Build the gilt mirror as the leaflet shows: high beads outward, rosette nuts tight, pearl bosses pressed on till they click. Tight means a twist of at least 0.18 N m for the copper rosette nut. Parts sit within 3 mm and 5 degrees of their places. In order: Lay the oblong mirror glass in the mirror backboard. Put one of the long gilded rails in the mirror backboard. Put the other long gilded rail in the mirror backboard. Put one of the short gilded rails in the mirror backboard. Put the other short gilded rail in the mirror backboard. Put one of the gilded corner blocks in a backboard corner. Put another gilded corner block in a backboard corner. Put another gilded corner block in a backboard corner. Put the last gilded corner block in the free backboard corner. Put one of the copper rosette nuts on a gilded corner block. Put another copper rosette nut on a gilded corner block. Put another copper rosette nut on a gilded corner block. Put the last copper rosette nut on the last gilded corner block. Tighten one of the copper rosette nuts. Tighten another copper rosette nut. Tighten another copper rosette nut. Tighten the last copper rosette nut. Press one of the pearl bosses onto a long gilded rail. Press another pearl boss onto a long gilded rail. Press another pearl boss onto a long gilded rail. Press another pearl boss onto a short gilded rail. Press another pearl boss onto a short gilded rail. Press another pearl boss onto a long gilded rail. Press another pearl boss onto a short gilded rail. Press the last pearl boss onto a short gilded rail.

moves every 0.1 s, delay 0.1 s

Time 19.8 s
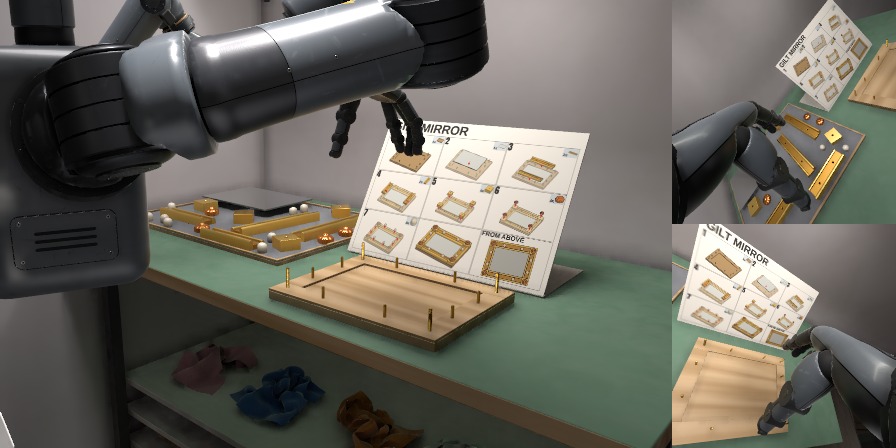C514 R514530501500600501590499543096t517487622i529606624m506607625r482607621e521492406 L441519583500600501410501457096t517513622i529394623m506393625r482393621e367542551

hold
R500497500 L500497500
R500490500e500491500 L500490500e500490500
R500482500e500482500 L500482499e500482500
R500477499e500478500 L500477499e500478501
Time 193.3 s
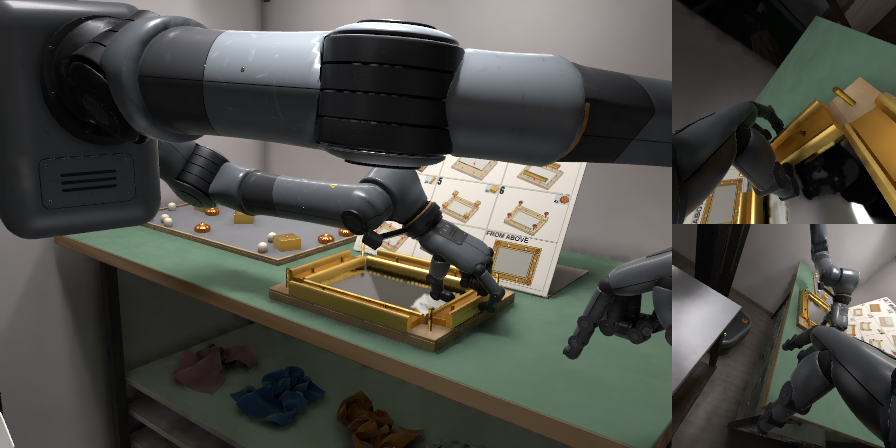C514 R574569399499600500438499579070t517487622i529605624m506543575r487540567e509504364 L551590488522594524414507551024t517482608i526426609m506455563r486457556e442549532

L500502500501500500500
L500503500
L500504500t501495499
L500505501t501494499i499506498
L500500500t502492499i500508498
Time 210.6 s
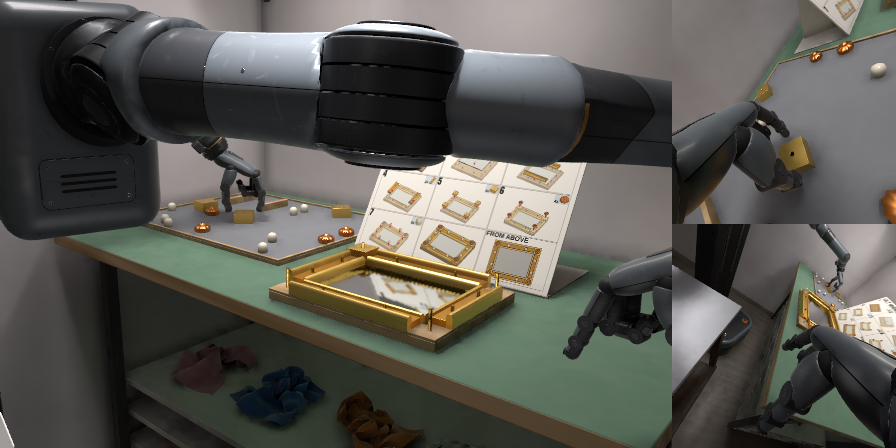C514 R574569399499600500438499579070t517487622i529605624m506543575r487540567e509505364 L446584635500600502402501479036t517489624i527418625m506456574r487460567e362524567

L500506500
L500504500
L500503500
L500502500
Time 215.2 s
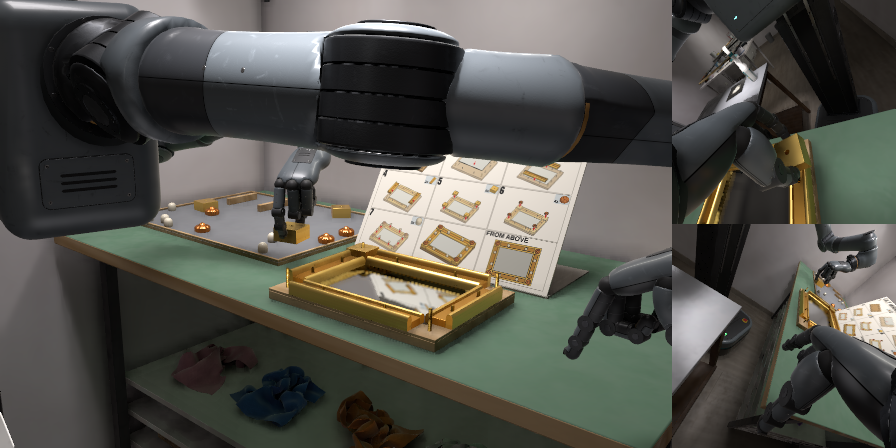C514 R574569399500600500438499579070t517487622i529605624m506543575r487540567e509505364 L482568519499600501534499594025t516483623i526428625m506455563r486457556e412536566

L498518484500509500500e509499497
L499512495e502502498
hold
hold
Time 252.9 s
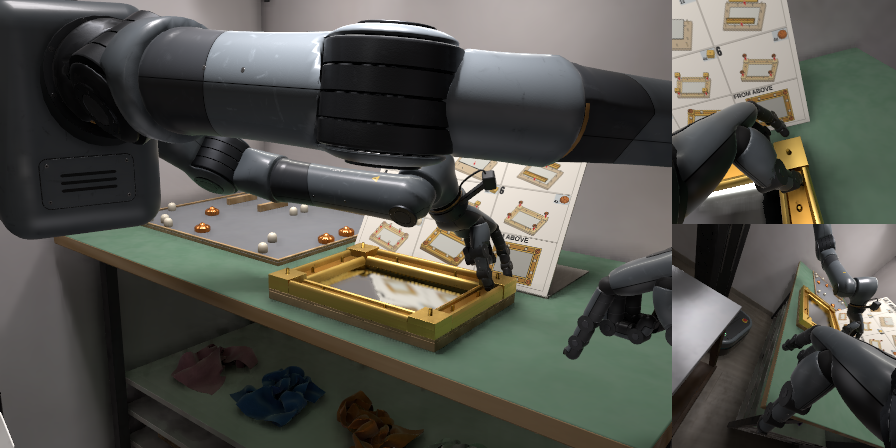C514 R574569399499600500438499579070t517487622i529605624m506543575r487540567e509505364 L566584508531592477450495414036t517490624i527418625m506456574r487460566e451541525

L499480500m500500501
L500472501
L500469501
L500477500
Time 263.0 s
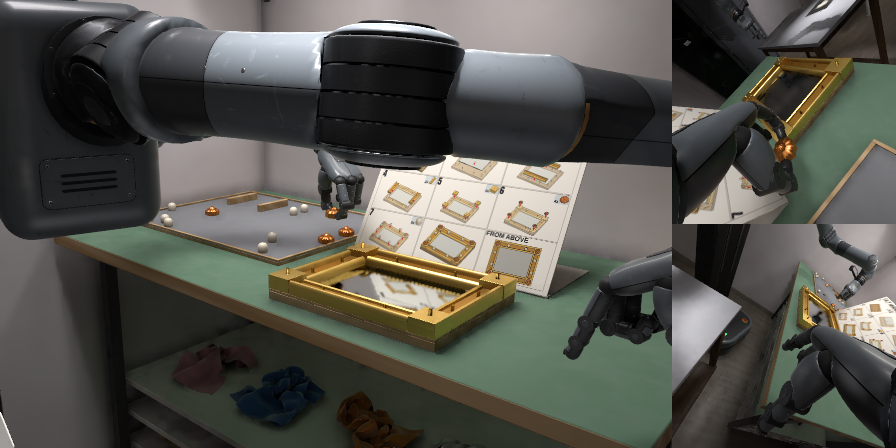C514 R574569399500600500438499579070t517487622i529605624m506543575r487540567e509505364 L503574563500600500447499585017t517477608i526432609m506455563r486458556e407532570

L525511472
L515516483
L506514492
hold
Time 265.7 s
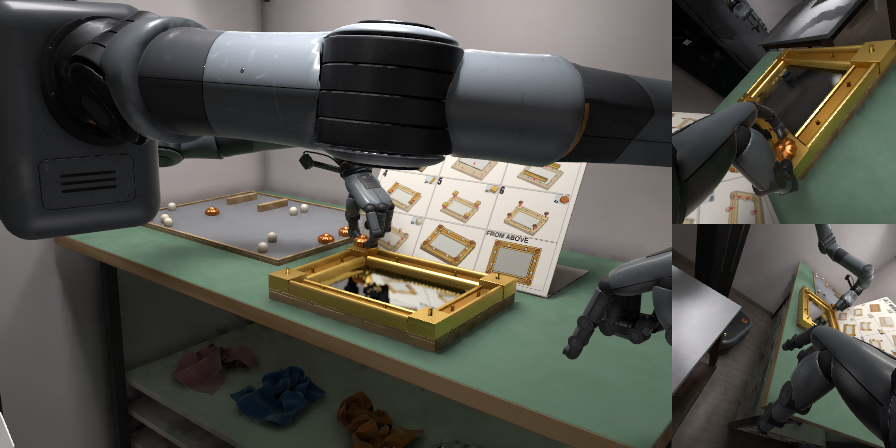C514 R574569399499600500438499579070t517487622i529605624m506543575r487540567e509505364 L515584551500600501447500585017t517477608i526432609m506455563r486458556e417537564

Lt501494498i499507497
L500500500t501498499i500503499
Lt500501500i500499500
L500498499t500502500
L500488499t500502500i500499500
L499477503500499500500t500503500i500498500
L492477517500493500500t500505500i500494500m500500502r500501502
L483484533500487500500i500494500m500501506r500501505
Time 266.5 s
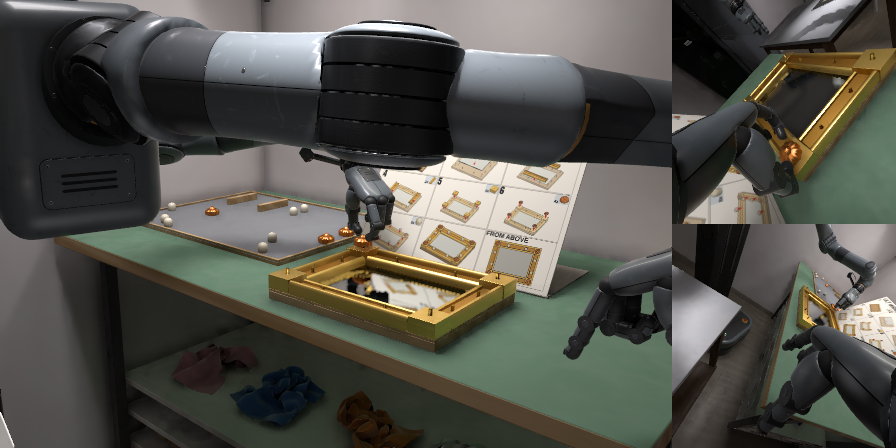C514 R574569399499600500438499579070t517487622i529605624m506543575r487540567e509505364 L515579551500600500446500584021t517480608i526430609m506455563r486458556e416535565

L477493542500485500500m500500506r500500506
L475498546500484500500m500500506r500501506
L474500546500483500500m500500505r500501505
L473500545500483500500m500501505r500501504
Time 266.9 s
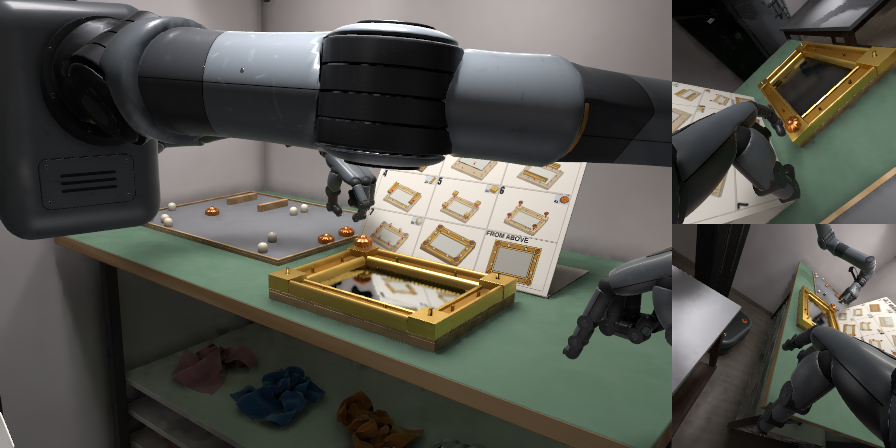C514 R574569399499600500438499579070t517487622i529605624m506543575r487540567e509505364 L505575568501600501429500570028t517484608i527424609m506455570r487459562e404533570

L472500544500483500500e468491505
L470500543500483500500
L469500543500483500500
L468501542500483500500
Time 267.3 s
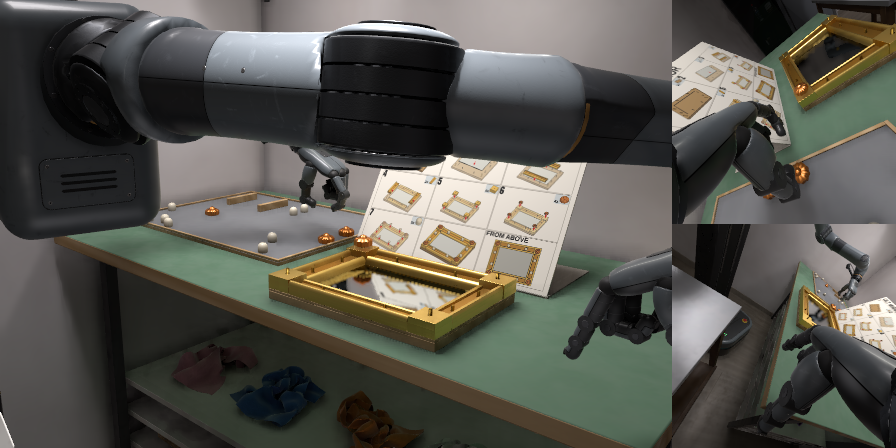C514 R574569399499600500438499579070t517487622i529605624m506543575r487540567e509505364 L493574588501600501413501549027t517484608i527424609m506456575r487460566e390530572

L467501540500483500500
L466500539500484500500
L465500539500484500500
L464501539500483501500e477487498
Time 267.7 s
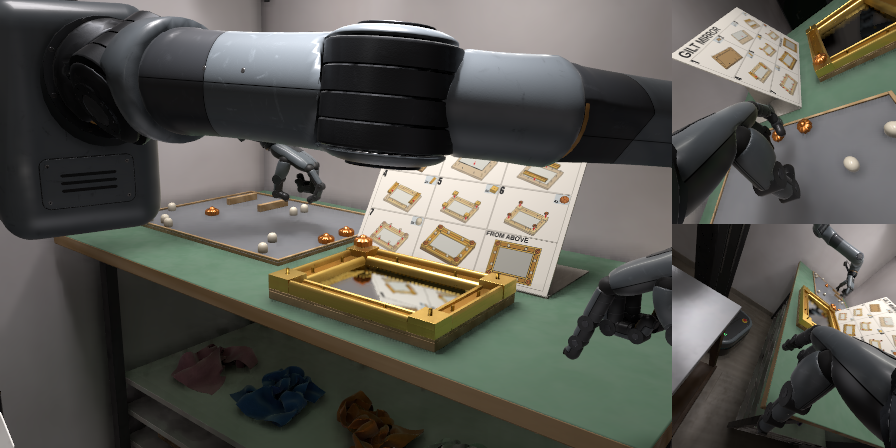C514 R574569399499600500438499579070t517487622i529605624m506543575r487540567e509505364 L478574606502600501403501525027t517484608i527424609m506457575r487460566e377527571

L463501537500484501500
L462500536500484500500
L461500535500484500500
L460501535501484500500
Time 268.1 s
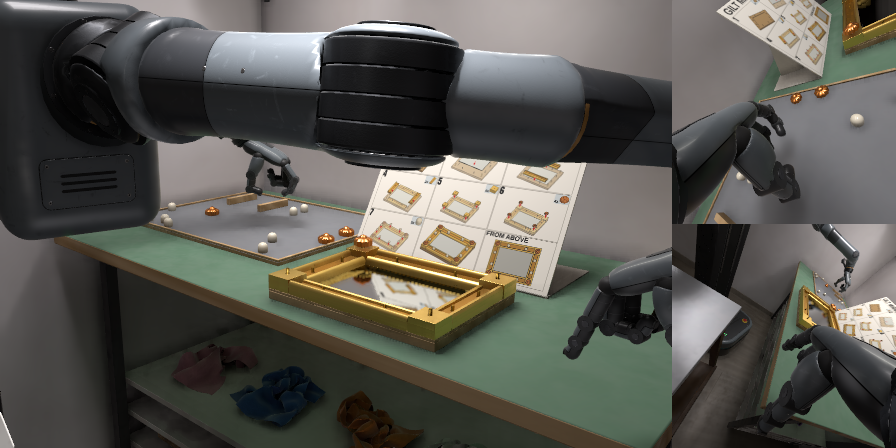C514 R574569399499600500438499579070t517487622i529605624m506543575r487540567e509505364 L462575623501600501400501500027t517484608i527424609m506457575r487460566e368522570

L459501533501484500500
L458501532500484501500
L458501531500483501500e487488496
L458503530500483500500e488488496
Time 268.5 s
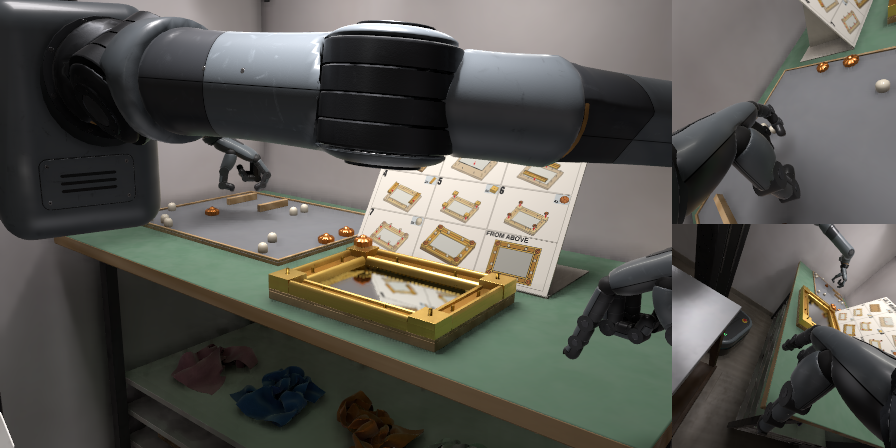C514 R574569399499600500438499579070t517487622i529605624m506543575r487540567e509505364 L444575638501600501403502476027t517484608i527424609m506457575r487460566e360518568

L459509527500485500500
L462516523500487500500
L475520515501491500500
L488522507501495501500
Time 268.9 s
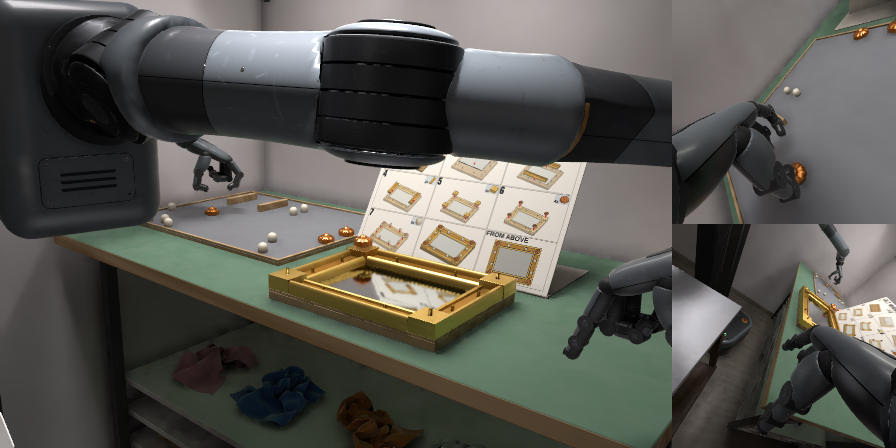C514 R574569399499600500438499579070t517487622i529605624m506543575r487540567e509504364 L426578650502600501411502454027t517484608i527424609m506457575r487460566e356516566

L496514502500498501500
hold
L500500500
hold
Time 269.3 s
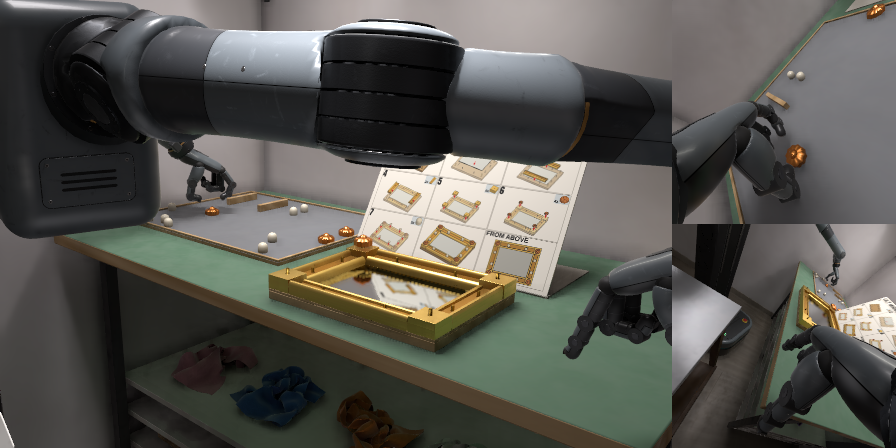C514 R574569399499600500438499579070t517487622i529605624m506543575r487540567e509504364 L423584652501600502413502450027t517484608i527424609m506457575r487460566e356519566

L500501500
L501504501
L502508502
L502513501
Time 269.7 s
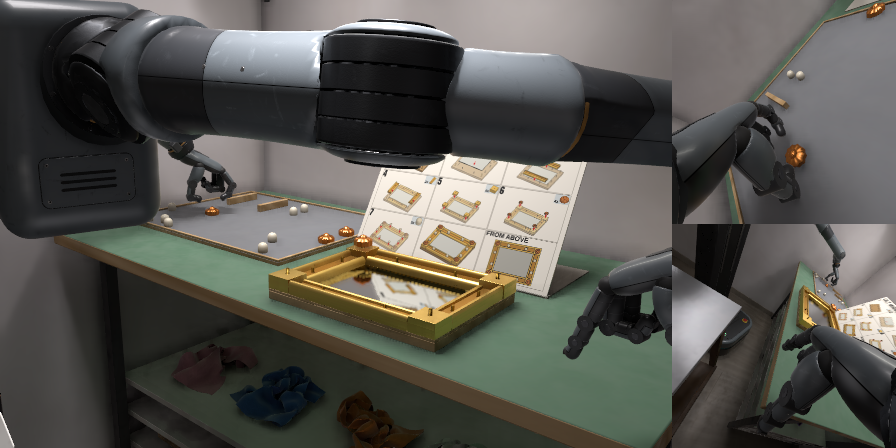C514 R574569399499600500438499579070t517487622i529605624m506543575r487540567e509504364 L423585653501600502413502450027t517484608i527424609m506457575r487460566e357519566

L501515500
L500515500
L500512500
L500508500
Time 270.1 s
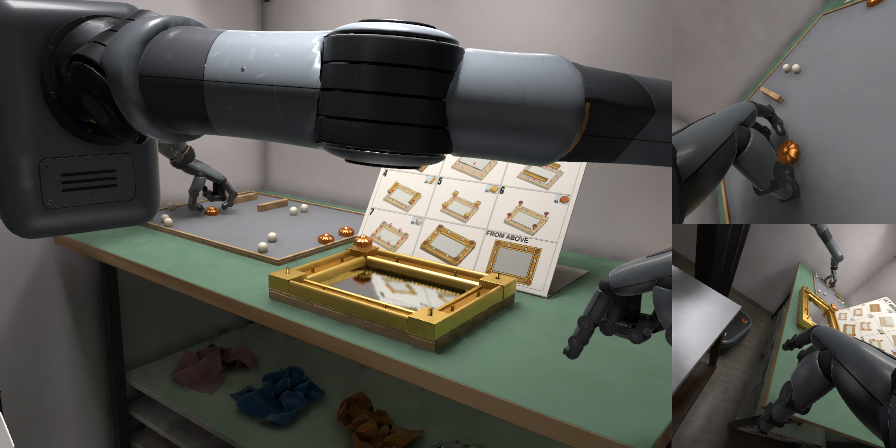C514 R574569399499600500438499579070t517487622i529605624m506543575r487540567e509504364 L423591653501600502413502450027t517484608i527424609m506457575r487460566e359523566

L500504500
hold
hold
Lt500494500i499505500
Lt500489500
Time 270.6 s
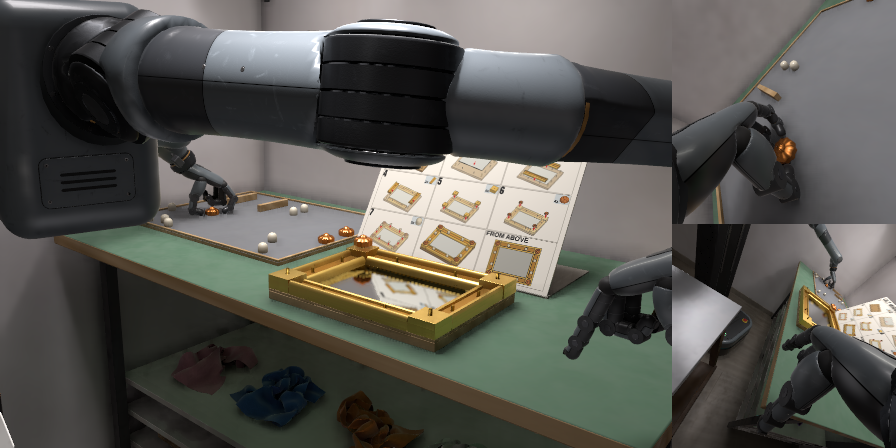C514 R574569399499600500438499579070t517487622i529605624m506543575r487540567e509504364 L423593653501600502413502450027t517484608i527424609m506457575r487460566e360524566

Li499505500
Lt500499500i499505500
Lt501503499i500503498
Lt501496498i499509496m500500498r500500498
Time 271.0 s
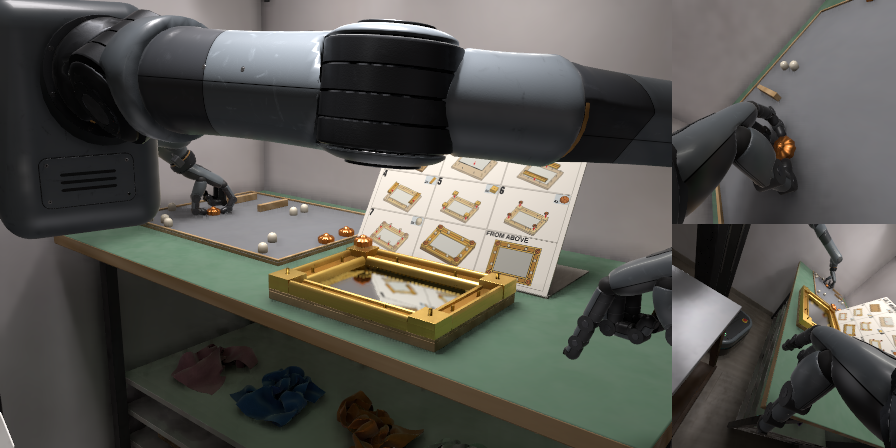C514 R574569399499600500438499579070t517487622i529605624m506543575r487540567e509504364 L423593653501600502413502450017t517476608i526429610m506457575r487460566e360524566

L499494500t502487496i499513494m500500497r500500497
L499482500t502485495i499514494m500500497
L502468498t502483495i499515494m500500497r500500497
L508458493500501500500t502484495m500500497r500500497e489474500
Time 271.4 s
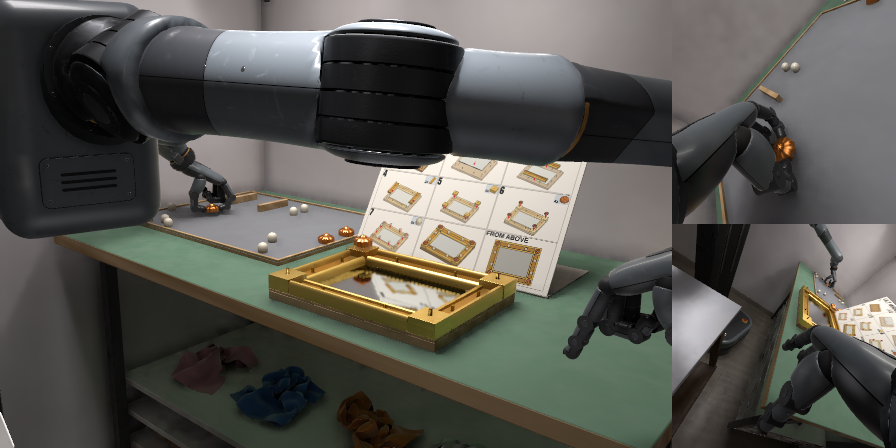C514 R574569399499600500438499579070t517487622i529605624m506543575r487540567e509504364 L423590653501600502413501450015t517476607i526433608m506456572r487460564e359522566

L516461484500502500500t503486496i499514495m500500497r500500497e489471500
L527473473500502500500t504488496m500500497r500500497
L534486466500503500500t504489496i499513495m500500497
L537494464500504500500t503490496i499512495m500500497r500499497
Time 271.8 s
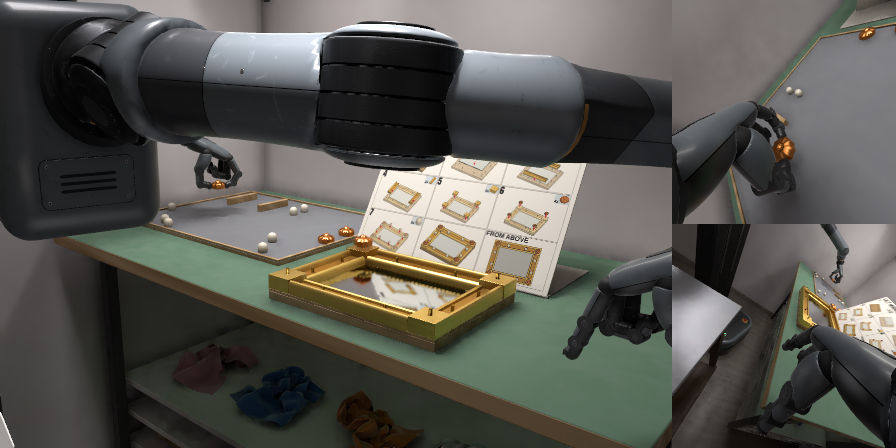C514 R574569399499600500438499579070t517487622i529605624m506543575r487540567e509505364 L430575646501600502412502452015t516476607i526432609m506456568r487459560e354511565

L537499463499504500500t502490497i499511496m500500497
L538499463499504500500t502491497i499510496m500499498
L538500463500503500500t502492497m500499498r500499499
L538500463500503499500
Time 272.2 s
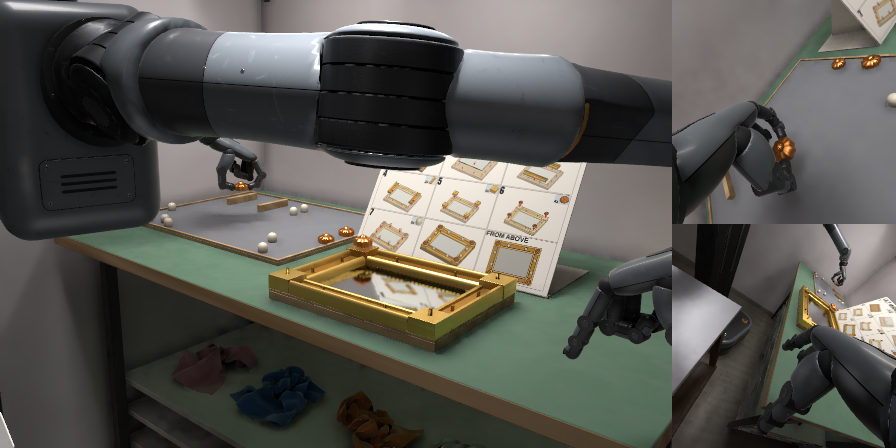C514 R574569399499600500438499579070t517487622i529605624m506543575r487540567e509505364 L449573627500600502409501458016t516476607i526432609m506456564r487458557e355509566

L538499463500504499500i499509496r500499499
L538499462500504499500t502493498
L537500462500504500500
L537500463500504500500
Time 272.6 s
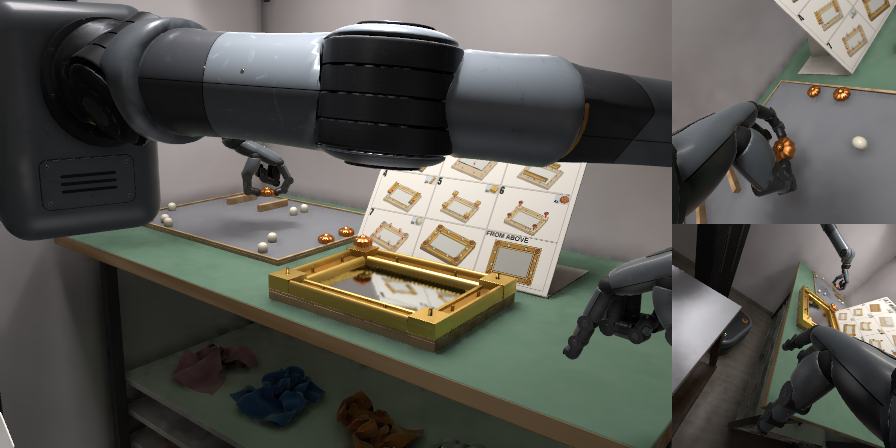C514 R574569399500600500438499579070t517487622i529605624m506543575r487540567e509505364 L464574612501600502408502462016t516476607i526432609m506455563r486457556e359514568

L538499463500504499500
L537499462500504499500
L537499462500504500500
L537500463500504500500
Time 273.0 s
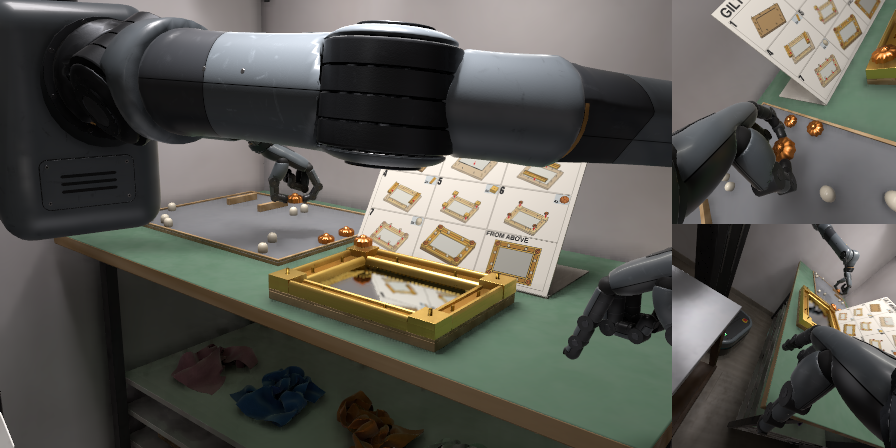C514 R574569399500600500438499579070t517487622i529605624m506543575r487540567e509505364 L480574595501600502405502467016t516476608i526432609m506455563r486457556e368524570

L538500463500504499500
L538499462500503499500
L537499462500503500500
L537500463500504500500
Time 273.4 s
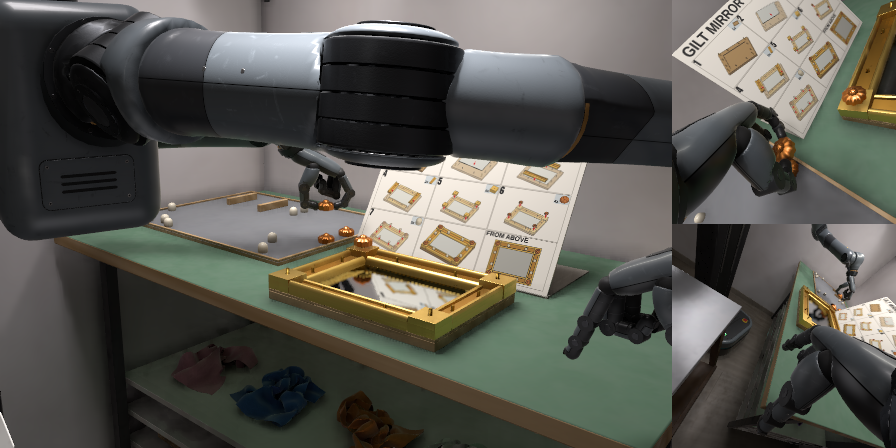C514 R574569399500600500438499579070t517487622i529605624m506543575r487540567e509505364 L497574579502600502404502472016t516476608i526432609m506455563r486457556e383533570

L537500463500504499500
L537499462500504499500
L537499462500504500500
L537499462500503500500
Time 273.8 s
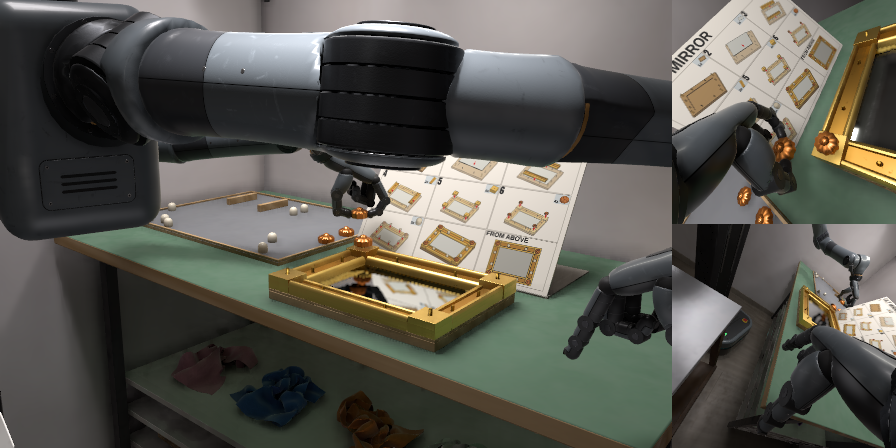C514 R574569399500600500438499579070t517487622i529605624m506543575r487540567e509505364 L514574562502600502402502478016t516476608i526432609m506455563r486457556e400539567

L537500462500503499500
L537500462500504499500
L537499462500504500500
L537499462500504500500
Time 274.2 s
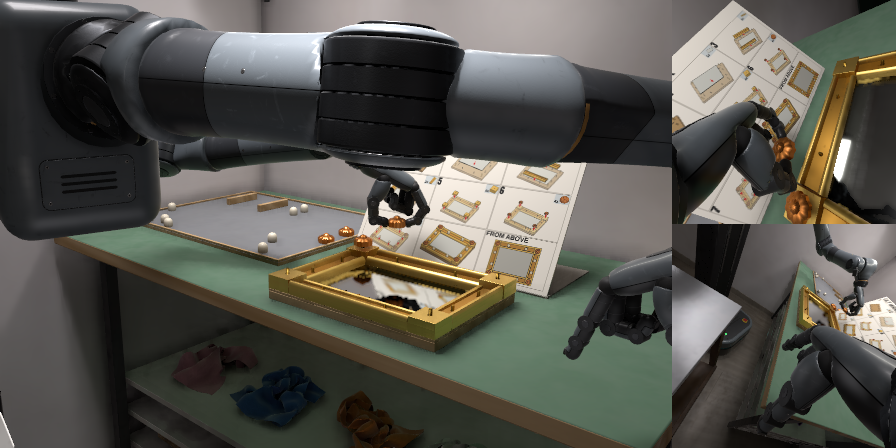C514 R574569399500600500438499579070t517487622i529605624m506543575r487540567e509505364 L531574545502600502401502483016t516476608i526432609m506455563r486457556e419541561

L537500462500504499500e538493479
L537500462500503499500
L536500463499503499500
L536500462499504499500
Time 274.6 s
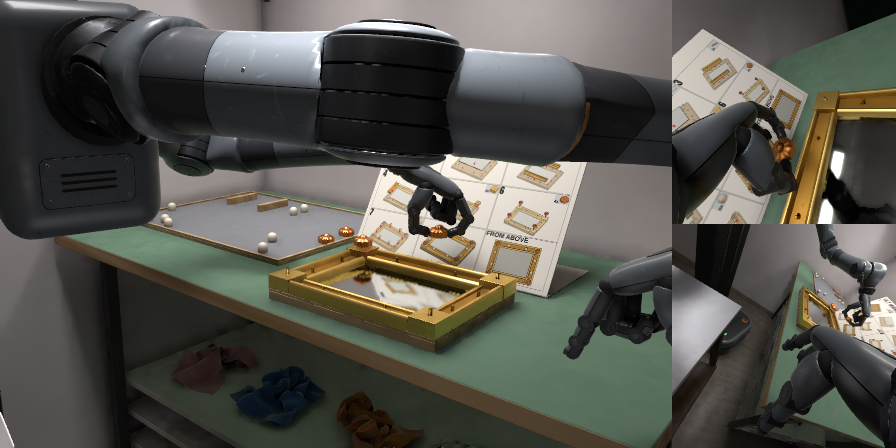C514 R574569399500600500438500579070t517487622i529605624m506543575r487540567e509504364 L547574528501600502401502489016t516476608i526432609m506455563r486457556e437539551

L536501463500504499500
L535504464500503499500
L527511472500502499500
L514518486
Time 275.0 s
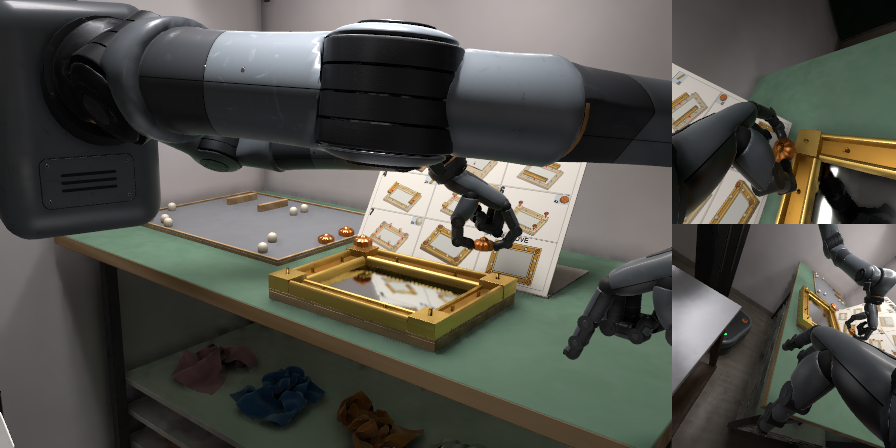C514 R574569399500600500438499579070t517487622i529605624m506543575r487540567e509504364 L564575512502600501400502494016t516476608i526432609m506455563r486457556e452534535

L504517498
L500509502
L499502501
hold
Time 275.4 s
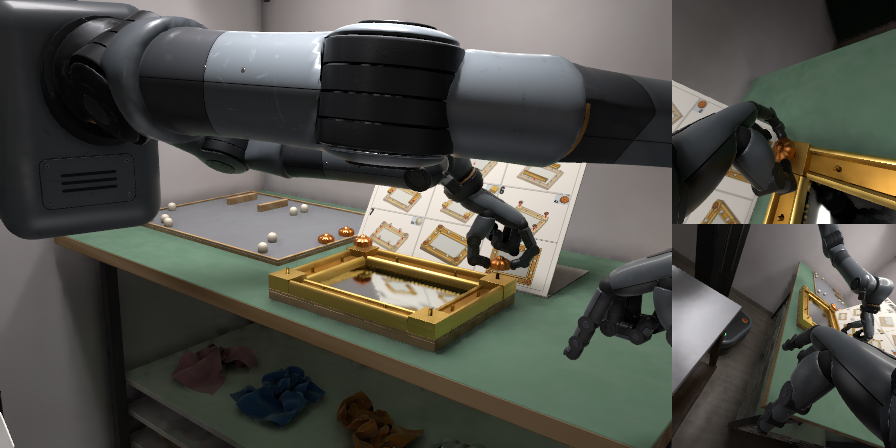C514 R574569399499600500438499579070t517487622i529605624m506543575r487540567e509505364 L567580508502600502400502495016t516476608i526432609m506455563r486457556e455534529

hold
L499501500500501500500
L499503500
L499504499
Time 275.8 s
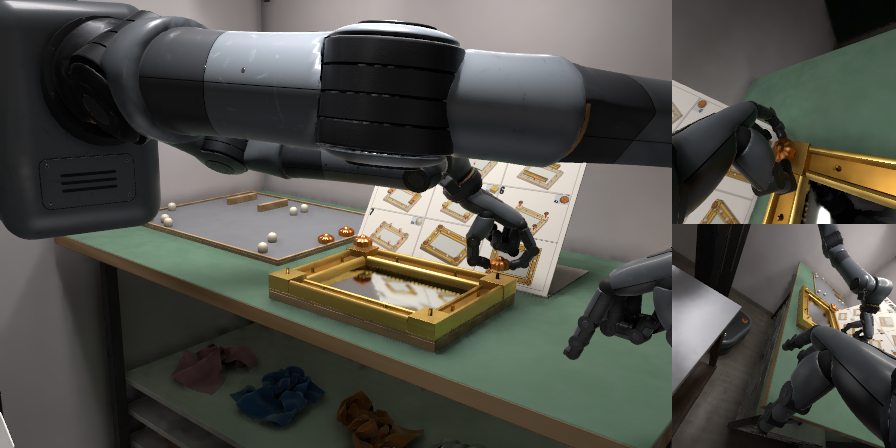C514 R574569399499600500438499579070t517487622i529605624m506543575r487540567e509505364 L567581508502600502400503496016t516476608i526432609m506455563r486457556e454534529

L499504499
L499503500
L500502500
L500502500
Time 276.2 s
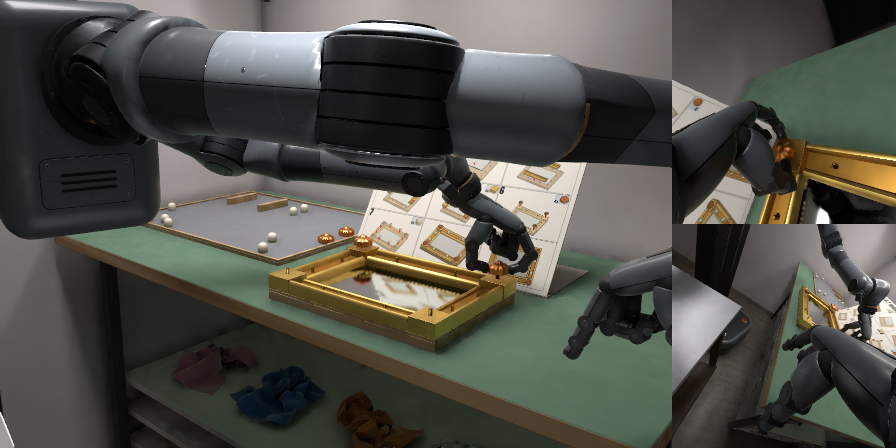C514 R574569399499600500438499579070t517487622i529605624m506543575r487540567e509505364 L567582508502600502400502496016t516476608i526432609m506455563r486457556e454535529

L500503500
L500503501t503492497
L500502501
L500502500
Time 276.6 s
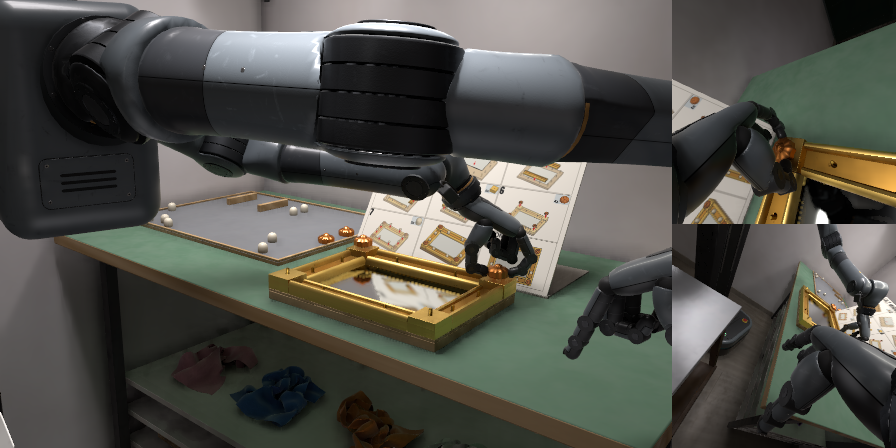C514 R574569399499600500438499579070t517487622i529605624m506543575r487540567e509505364 L567584508502600502400502496016t516476608i526432609m506455563r486457556e454535529

L500503500
hold
L500503500500500501500
L500500500
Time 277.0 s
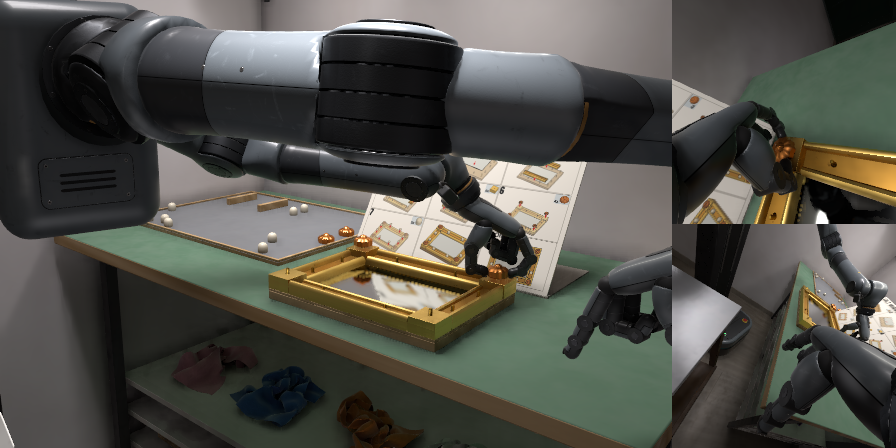C514 R574569399500600500438499579070t517487622i529605624m506543575r487540567e509505364 L567584508503600502400503496016t517476607i526432609m506455563r486457556e454535529

L500500500500500500500
Lt502491497i499510496
hold
hold
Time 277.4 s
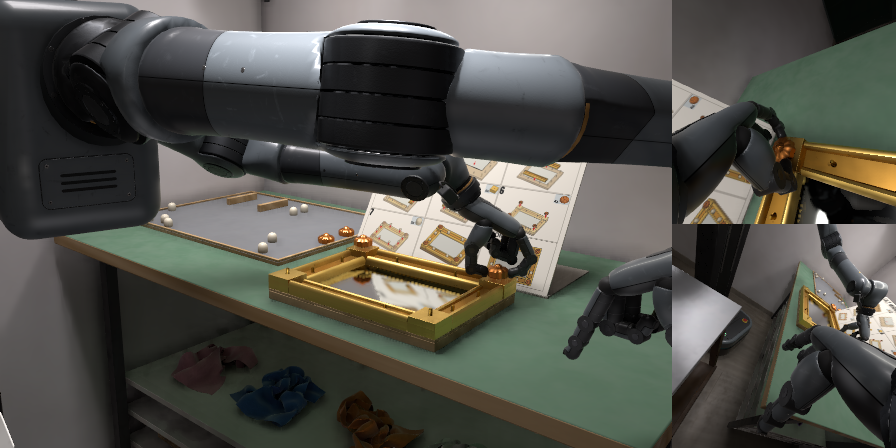C514 R574569399499600500438499579070t517487622i529605624m506543575r487540567e509505364 L567584508502600501400502496016t517476607i526432608m506455563r486457556e454535529

hold
Lt501496499i499505499
L500500501t501500500i500501500
Lt500501500i500499500
L501498500t500502500i500499500
L501488500t500503500i500498499
L497477500t500503500i500498499
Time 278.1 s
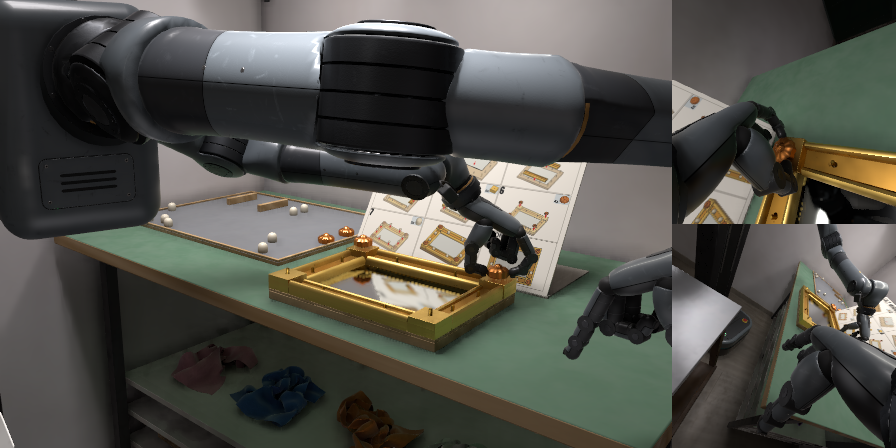C514 R574569399499600500438499579070t517487622i529605624m506543575r487540567e509505364 L567583508502600502400502496019t517478608i526430609m506455563r486457556e454535529

L480477499500497501500t500506500i500494500m500501504r500501504
L462484498500494501500t500504500m500500506r500501505
L452491499500492500500m500500506r500500506
L447496501500491500500t501500500m500500506r500501505
